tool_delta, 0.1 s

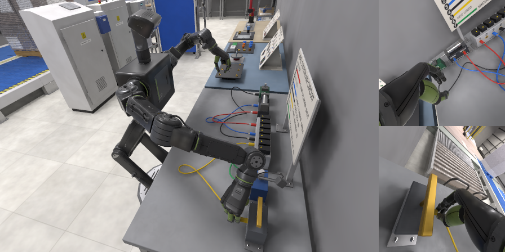R 112 691 359, -3 100 1, -60 -1 -80, 0, tips 14 38 124, 24 53 126, 6 52 126, -10 43 56, -22 42 51. L 161 499 1177, 0 100 0, -97 0 23, 24, tips 14 -27 124, 24 -67 125, 6 -67 126, -10 -40 66, -21 -40 59. Base. Camera 749, -5 61 79, 100 8 0

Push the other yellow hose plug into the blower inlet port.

R503496500501502499500t505531483i495484492m498486490r500500501l500500501 L501498501500500500499t500500500m500500500r500500499l500500499 B500500500
